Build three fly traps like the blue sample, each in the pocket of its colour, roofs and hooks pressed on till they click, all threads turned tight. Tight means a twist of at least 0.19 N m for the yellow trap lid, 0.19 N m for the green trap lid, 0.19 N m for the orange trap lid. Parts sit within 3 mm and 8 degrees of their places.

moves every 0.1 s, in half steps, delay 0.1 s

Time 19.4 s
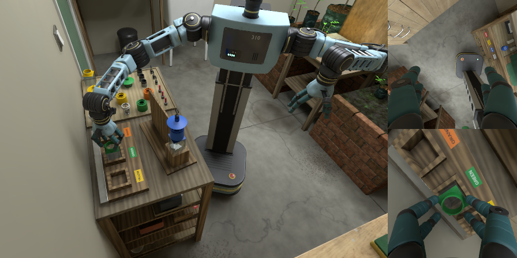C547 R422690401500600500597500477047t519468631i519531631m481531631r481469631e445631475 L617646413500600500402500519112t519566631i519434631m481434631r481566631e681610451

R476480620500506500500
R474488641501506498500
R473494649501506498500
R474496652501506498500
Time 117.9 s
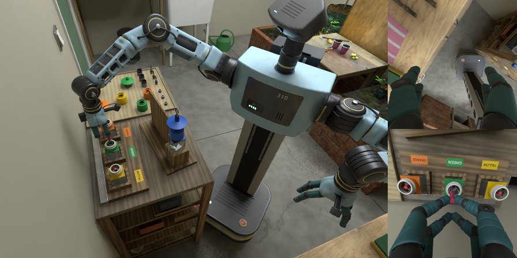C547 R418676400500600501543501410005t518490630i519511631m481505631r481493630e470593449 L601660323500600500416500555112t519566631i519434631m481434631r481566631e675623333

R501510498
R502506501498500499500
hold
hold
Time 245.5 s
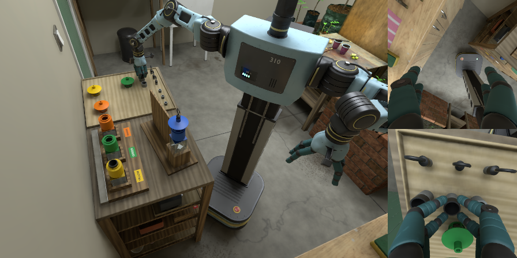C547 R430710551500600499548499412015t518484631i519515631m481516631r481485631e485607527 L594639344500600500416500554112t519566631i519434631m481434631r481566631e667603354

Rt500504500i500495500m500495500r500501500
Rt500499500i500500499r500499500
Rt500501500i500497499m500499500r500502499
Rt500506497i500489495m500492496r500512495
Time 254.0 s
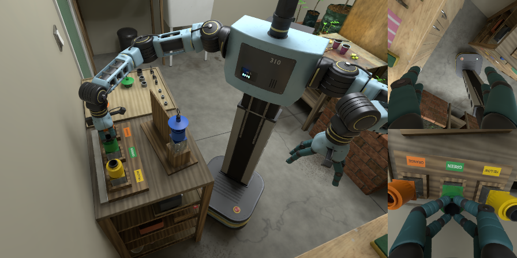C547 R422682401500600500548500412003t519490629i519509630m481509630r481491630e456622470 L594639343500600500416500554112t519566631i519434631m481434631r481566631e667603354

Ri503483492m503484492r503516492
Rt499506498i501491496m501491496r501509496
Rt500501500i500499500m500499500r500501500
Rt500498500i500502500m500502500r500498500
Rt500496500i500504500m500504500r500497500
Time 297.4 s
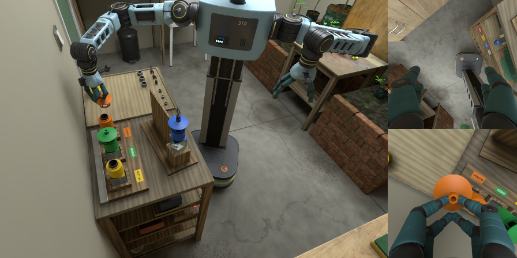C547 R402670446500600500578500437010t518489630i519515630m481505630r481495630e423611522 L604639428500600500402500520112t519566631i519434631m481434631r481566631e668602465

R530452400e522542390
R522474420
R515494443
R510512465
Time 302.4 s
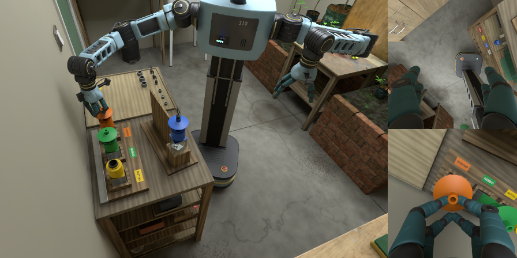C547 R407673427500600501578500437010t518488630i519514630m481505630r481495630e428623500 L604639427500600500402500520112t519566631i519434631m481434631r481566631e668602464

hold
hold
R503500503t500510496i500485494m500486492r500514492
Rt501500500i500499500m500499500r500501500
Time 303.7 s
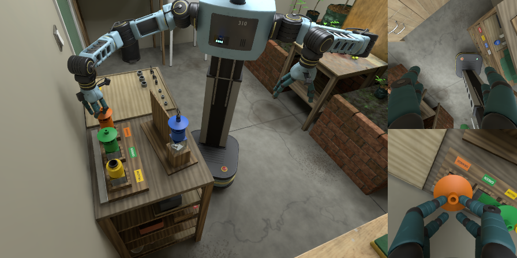C547 R407672428500600500578500437019t518483631i519518631m481516630r481484631e427622501 L604639428500600500402500520112t519566631i519434631m481434631r481566631e668602465

R489454552500480500500t500496500m500505500
R479478587500470500500
R470500615500464500500t500499500
R462522634500458500500
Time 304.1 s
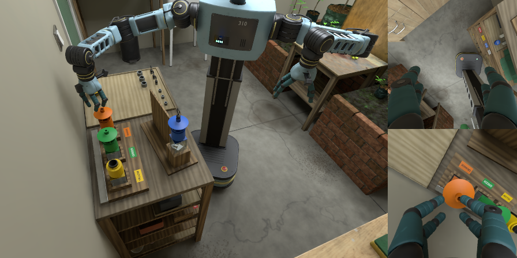C547 R405665433500600500583500444027t518478631i519521631m481521631r481479631e425619508 L604639427500600500402500520112t519566631i519434631m481434631r481566631e668602465

R458536643501456498500
R455546641501452498500
R453550641501450498500
R449552639500450500500
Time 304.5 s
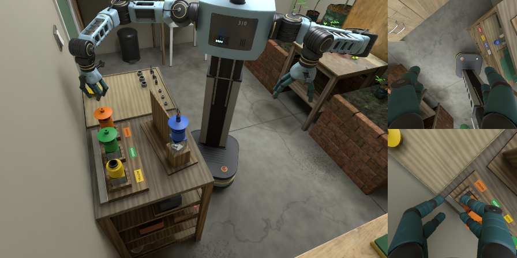C547 R399671454500600500594500465028t518478631i519522631m481522631r481478631e423605527 L604639428500600500402500520112t519566631i519434631m481434631r481566631e668602465

R445554638500448500500
R439554637500450500500
R435556636502450501500
R432556632502452501500
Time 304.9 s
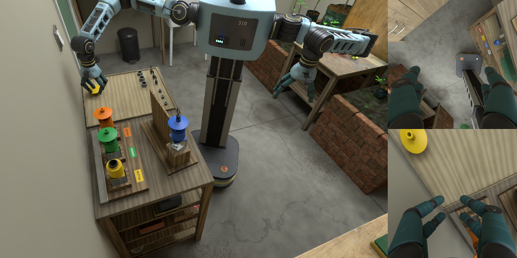C547 R391680475501600499600499492028t518478631i519522631m481522631r481478631e426592535 L604639428500600500402500520112t519566631i519434631m481434631r481566631e668602465

R431558630501452503500
R432560623501456503500
R435560616501458503500
R445554596501464503500
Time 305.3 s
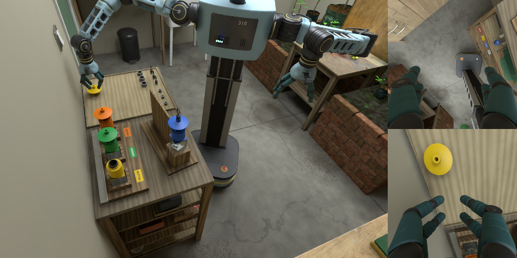C547 R380689495501600499598499517028t518478631i519522631m481522631r481478631e427591538 L604639428500600500402500520112t519566631i519434631m481434631r481566631e668602465

R456544575501470503500
R471534549
R483528532
R492522518
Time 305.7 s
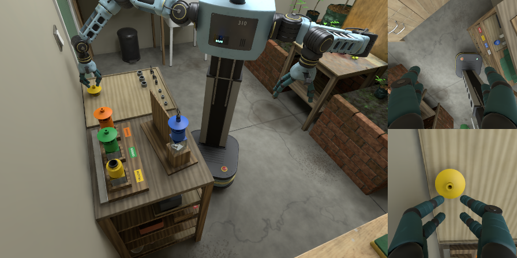C547 R372697508500600499594500534028t518478631i519522631m481522631r481478631e426595538 L603639428500600500402500520112t519566631i519434631m481434631r481566631e668602464

R496518509500498500500
R500512504
hold
R502502501
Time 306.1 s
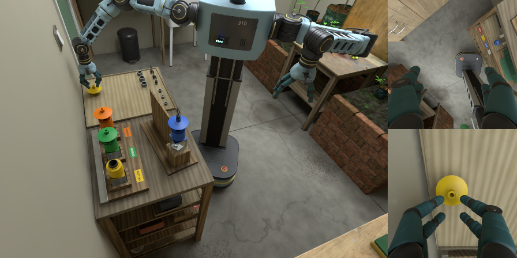C547 R371700510500600500593500536028t518478631i519522631m481522631r481478631e425598536 L603639428500600500402500520112t519566631i519434631m481434631r481566631e668602464

hold
hold
hold
R502510501
R500522500
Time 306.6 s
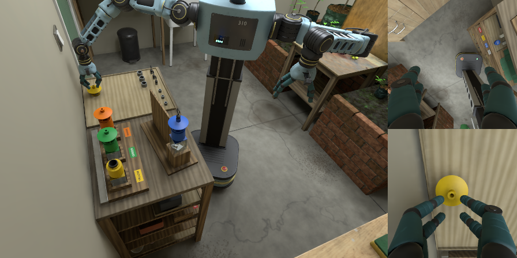C547 R371701510500600500593500536028t518478631i519522631m481522631r481478631e425598536 L603639428500600500402500520112t519566631i519434631m481434631r481566631e668602464

R500530500
R500530500t500505500i500495500m500496500r500505500
R502522501
R502514501t500505500i500495500m500496500
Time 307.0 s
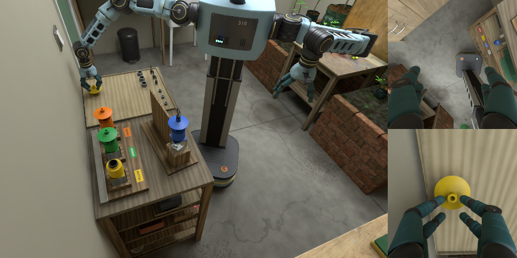C547 R370705510501600500593499536023t518480631i519520631m481521631r481480631e424601535 L603639428500600500402500520112t519566631i519434631m481434631r481566631e668602464

Rt500505500i500495500m500496500r500504500
Rt500505500i500495500m500496500r500504500
Rt500505500i500495500m500496500r500504500
Rt500499500i500500499m500496501r500504501
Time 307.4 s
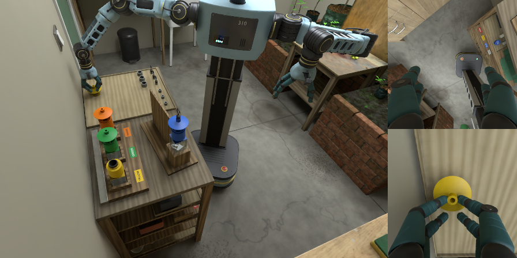C547 R370707510500600500593500536015t518485631i519516632m481516631r481485631e424602534 L604639428500600500402500520112t519566631i519434631m481434631r481566631e668602465

Ri500500499m500496500r500504500
Rm500495500r500505500
Rm500495500r500506500
Rm500495500r500505500
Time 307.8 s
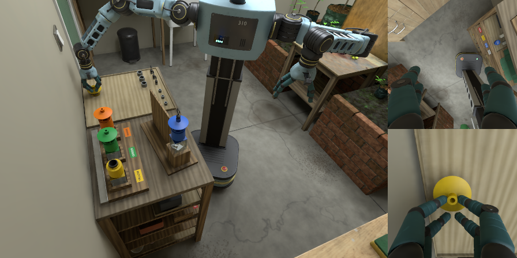C547 R370707510500600500593500536016t518484631i519516631m481511631r481490631e424602534 L603639428500600500402500520112t519566631i519434631m481434631r481566631e668602464

Rm500495500r500505500
Rt500501500m500497500r500502500
Rt500509497i500488496m500489495r500511495
Rt500516493i500476489m500479487r500522486
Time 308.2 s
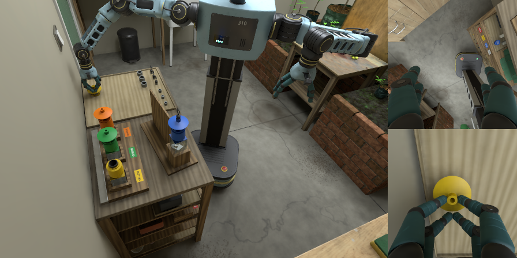C547 R370707510500600500593500536016t518484631i519516631m481507631r481493632e424602534 L603639428500600500402500520112t519566631i519434631m481434631r481566631e668602464

Rt500521490i500469483m500472481r500529480
Rt500519490
Rt500519491r500528481
Rm500473482
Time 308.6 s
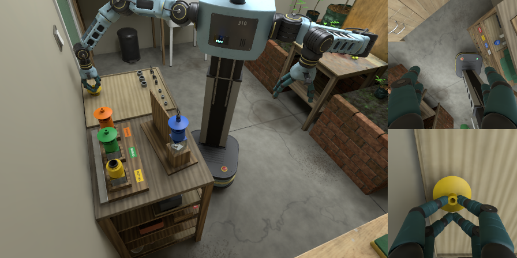C547 R370707510500600500593500536011t518487630i519514631m481505630r481496630e424602534 L603639428500600500402500520112t519566631i519434631m481434631r481566631e668602464

R504494502
R506476496
R512452486500498500500
R525424465500496500500
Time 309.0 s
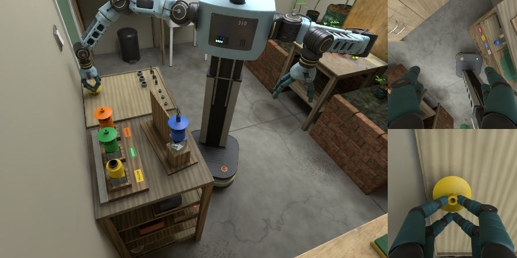C547 R371705509500600500593500536011t518487630i519514631m481505630r481496630e424602534 L603639428500600500402500520112t519566631i519434631m481434631r481566631e668602464

R539404443500492500500e514444529
R550394426500492500500i500469482e516444528
R555392414500490500500e516452524
R559392410500490500500
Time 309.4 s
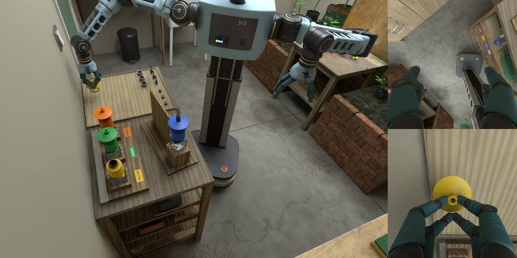C547 R376691501500600500592500539011t518487630i519514631m481505630r481496630e426593538 L604639428500600500402500520112t519566631i519434631m481434631r481566631e668602464

R560394408500490500500
R559396410500490500500
R557402413
R550416426499492497500
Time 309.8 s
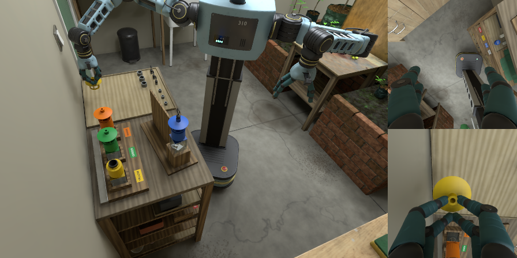C547 R385675486499600500590501544011t518487630i519514631m481505630r481496630e428587540 L604639428500600500402500520112t519566631i519434631m481434631r481566631e668602464

R540434441
R527458461499494497500
hold
R507490494500498500500
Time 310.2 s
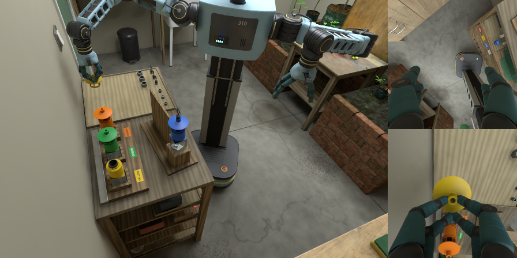C547 R390665477500600500588500547011t518487630i519514631m481505630r481496630e428586540 L604639428500600500402500520112t519566631i519434631m481434631r481566631e668602464

hold
hold
hold
hold
B504503497
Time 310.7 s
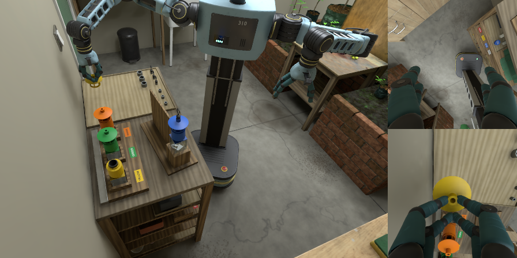C547 R391665476500600500588500547011t518487630i519514631m481505630r481496630e428586539 L604639428500600500402500520112t519566631i519434631m481434631r481566631e668602465

B510509493
B518517487
B525523482
B531529477
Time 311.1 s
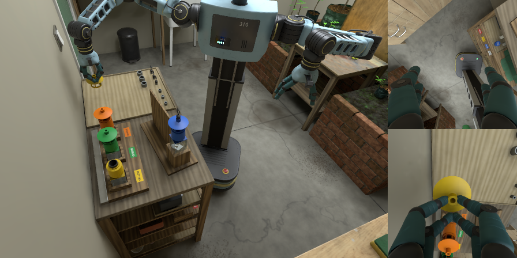C547 R393665476500600500589500545011t518487630i519514631m481505630r481496630e431586537 L604638421501600500403501523112t519566631i519434631m481434631r481566631e670602458

B537534473
B542538470
B547542467
B550544465
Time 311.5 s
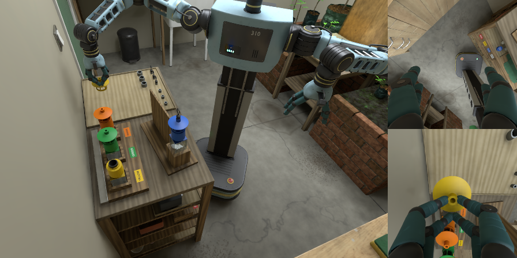C547 R401664469500600500593500537011t518487630i519514631m481505630r481496630e443586529 L607639397500600500405500531112t519566631i519434631m481434631r481566631e674602431

Rt500518492i500469481 B551546463
B552546463
B552546463
B550544464
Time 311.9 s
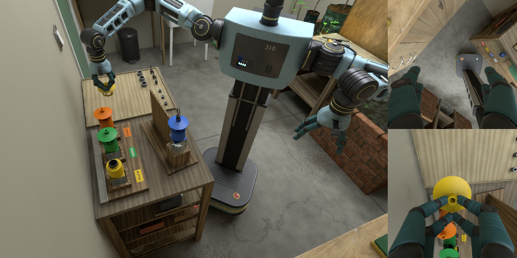C547 R410664459500600500596500527011t518487630i519514630m481505630r481496630e458586515 L607639366500600500409500541112t519566631i519434631m481434631r481566631e677602392

B547542466
B543539469
B539535472
B533530476
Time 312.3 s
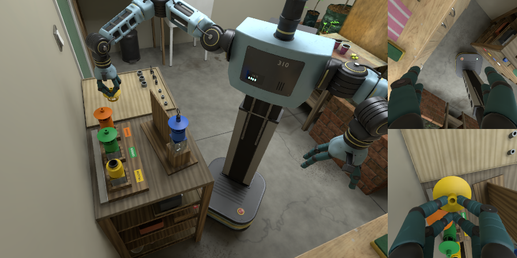C547 R417664451500600500599500517011t518487630i519514630m481505630r481496630e471586501 L604639338500600500413500550112t519566631i519434631m481434631r481566631e677602357

B527524481
B519518486
B512512491
hold
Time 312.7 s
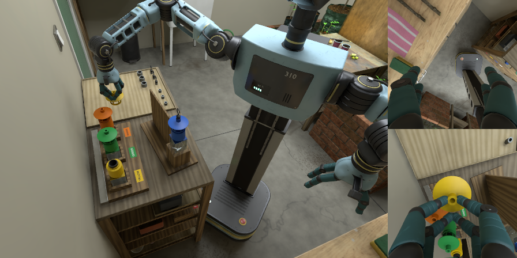C547 R421664445500600500599500512011t518487630i519514630m481505630r481496630e478586492 L601639323500600500416500554112t519566631i519434631m481434631r481566631e675602336

hold
hold
hold
hold
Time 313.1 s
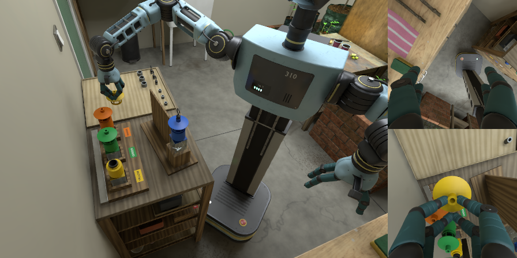C547 R421664446500600500599500512011t518487630i519514630m481505630r481496630e479586491 L601639323500600500416500555112t519566631i519434631m481434631r481566631e674602334

hold
hold
hold
hold
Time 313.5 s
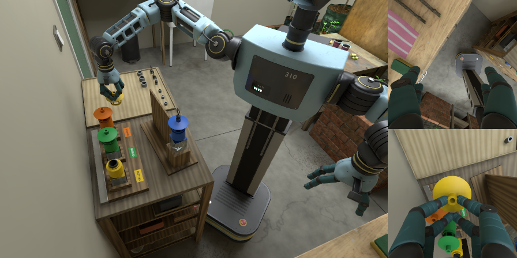C547 R421665446500600500599500512011t518487630i519514630m481505630r481496630e478586491 L601639322500600500416500555112t519566631i519434631m481434631r481566631e674602333

hold
hold
hold
R512484488500498500500
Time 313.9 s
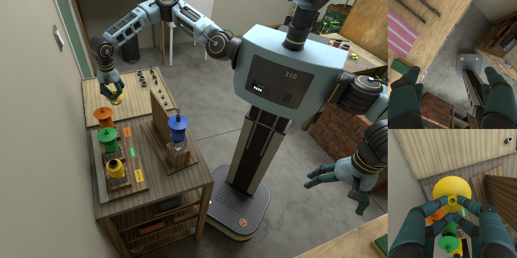C547 R421665446500600500599500512011t518487630i519514630m481505630r481496630e478586491 L601639323500600500416500555112t519566631i519434631m481434631r481566631e674602333

R523472471500496500500
R540466441500494500500
R553470414500492500500
R560478391500490500500
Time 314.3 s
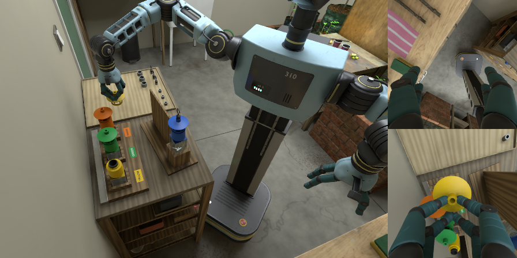C547 R424661440500600500599500514011t518487630i519514630m481505630r481496630e479586491 L601639323500600500416500555112t519566631i519434631m481434631r481566631e674602333

R561484378500488500500
R556490370498488499500
R549494366498488499500
R541498363498488499500
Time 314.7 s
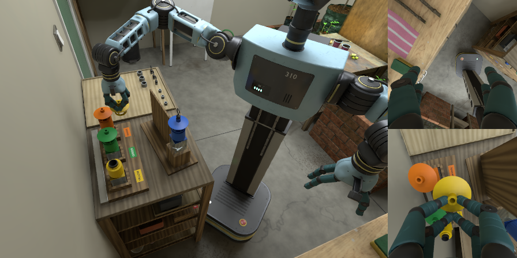C547 R433659421500600501598500520011t518487630i519514630m481505630r481496630e474592487 L601639323500600500416500555112t519566631i519434631m481434631r481566631e674602333

R533500362498490499500e456660391
R524502358498490499500e466638367
R518502356499488502500
R512502351499488502500e485564349
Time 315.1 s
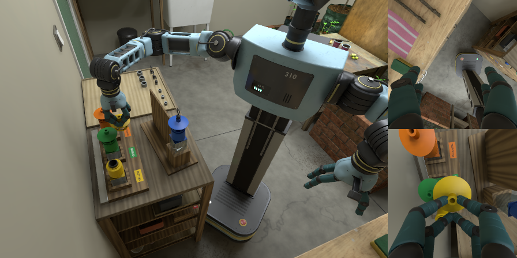C547 R437659400501600500597499525011t518487630i519514630m481505630r481496630e466615472 L601639323500600500416500555112t519566631i519434631m481434631r481566631e674602333

R506506355501488503500
R497512365499488502500
R492518382499488502500
R492522410498490504500
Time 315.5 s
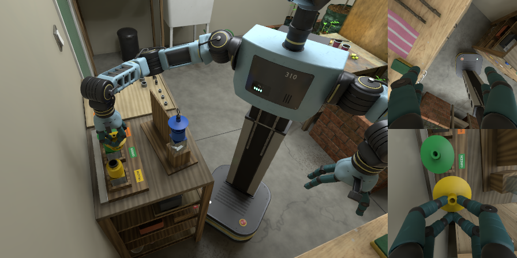C547 R437660378501600500595499531011t518487630i519514630m481505630r481496630e464624449 L601639322500600500416500555112t519566631i519434631m481434631r481566631e674602334

R492524436498492504500
R495526461
R496526479
R498524490
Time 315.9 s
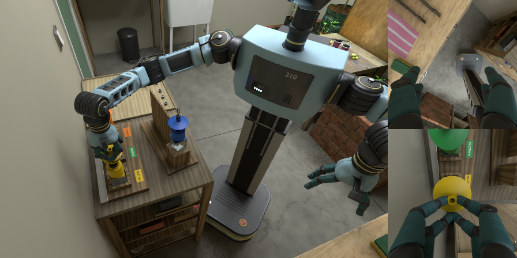C547 R436664367501600500594499535011t518487630i519514630m481505630r481496630e466625436 L601639322500600500416500555112t519566631i519434631m481434631r481566631e674602334

R500520496
R500512500
hold
hold
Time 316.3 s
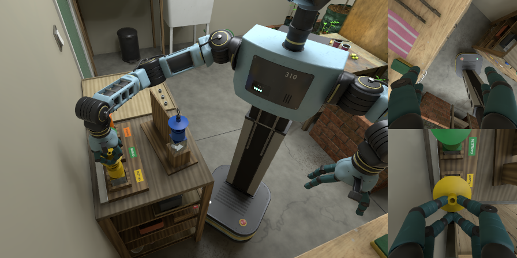C547 R435667366500600500593500536011t518487630i519514630m481505630r481496630e466626435 L601639323500600500416500555112t519566631i519434631m481434631r481566631e674602334

hold
hold
hold
R501500503
R500500504
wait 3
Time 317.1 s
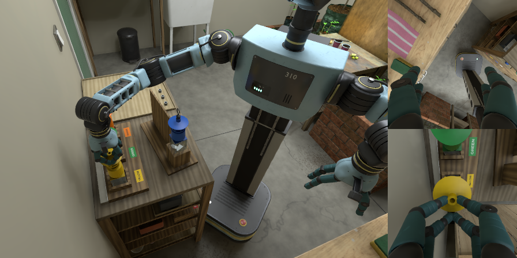C547 R435668366500600500594500535011t518487630i519514630m481505630r481496630e466626436 L601639323500600500416500555112t519566631i519434631m481434631r481566631e674602334

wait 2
R503500503
R505504504
R505508504
R504512502
R502514501
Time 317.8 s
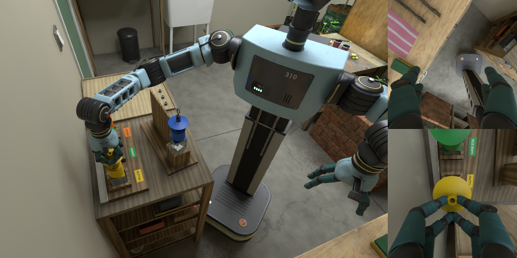C547 R436669367500600500594500535011t518487630i519514630m481505630r481496630e466626436 L601639323500600500416500555112t519566631i519434631m481434631r481566631e674602334

R502512501
R501510503
R501508503
R501508503
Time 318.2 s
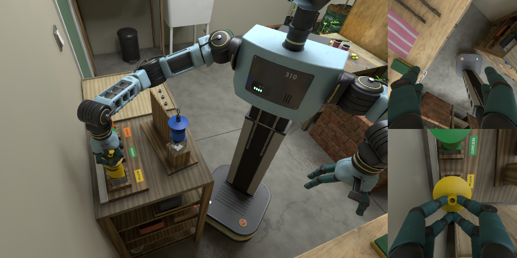C547 R436671366500600500593500535011t518487630i519514630m481505630r481496630e466627436 L601639322500600500416500555112t519566631i519434631m481434631r481566631e674602334

R501508503
R501510503
R501510503
R501510503
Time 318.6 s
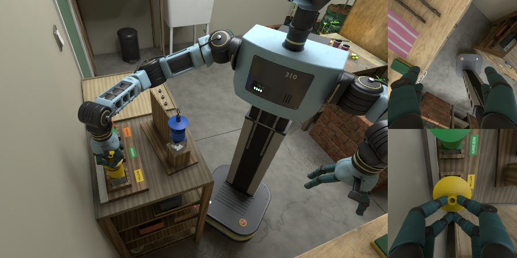C547 R435672366500600500593500535011t518487630i519514630m481505630r481496630e466627436 L601639323500600500416500555112t519566631i519434631m481434631r481566631e674602334

R501510503
R501498503
hold
hold
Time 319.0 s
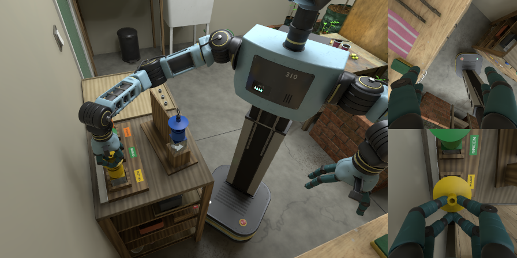C547 R436672366500600500593500536011t518486630i519513630m481505630r481496630e467628436 L601639323500600500416500555112t519566631i519434631m481434631r481566631e674602334

hold
hold
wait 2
R502504501
R502508501
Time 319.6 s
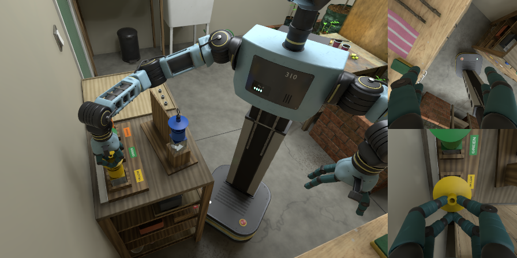C547 R435672367500600500593500535011t518486630i519513630m481505630r481496630e466627436 L601639323500600500416500555112t519566631i519434631m481434631r481566631e674602334

R501510503
R501514503
R501516503
R501520503
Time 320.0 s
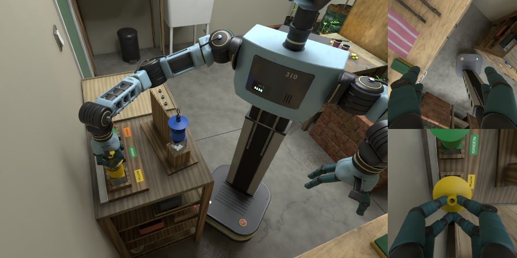C547 R436673366499600500593501535011t518486630i519513630m481505630r481496630e467628436 L601639323500600500416500555112t519566631i519434631m481434631r481566631e674602334

R501522503
R499526502t500520490i500471484
R499528502
R499530502
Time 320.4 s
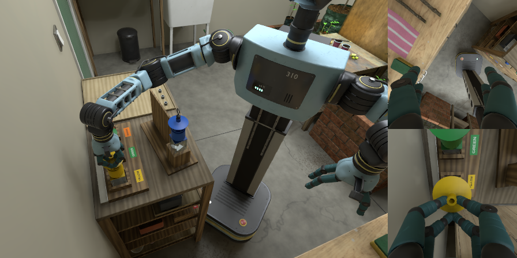C547 R436673366499600500593501536011t518486630i519513630m481505630r481496630e467628436 L602639323500600500416500555112t519566631i519434631m481434631r481566631e674602333

R497502501
hold
R497502501498500499500
hold
